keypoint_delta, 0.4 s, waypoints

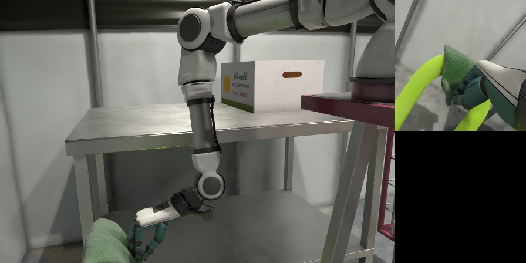R -148 437 650, -36 93 -10, -90 -37 -24, 0, tips 18 37 124, 22 53 126, 8 51 126, -13 47 121. Camera 921, 0 21 98, 100 2 0

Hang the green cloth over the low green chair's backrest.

R500500500534514509466486491t496481499i499522498m495523499r500520500
